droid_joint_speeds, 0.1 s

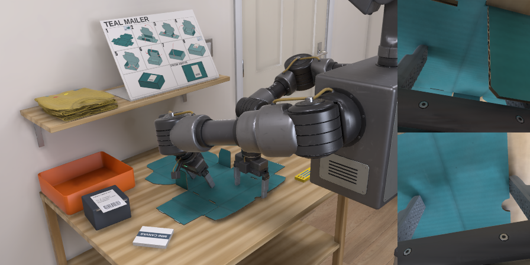R joints 88 -5 -112 86 -68 -3 88, 473 22 17, 4 1 -100, -100 -6 -4, 110. L joints 77 19 -94 59 -58 14 44, 636 106 18, 3 -47 -88, 100 5 0, 90. Torso joints 730. Camera -368 898 714, 73 -57 -37, -63 -77 -6

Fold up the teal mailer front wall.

[0.09, 0.01, 0.05, -0.05, -0.05, 0.11, -0.06, 0.00, 0.00, -0.02, -0.01, -0.05, 0.00, 0.03, -0.02, 0.18, 0.000]
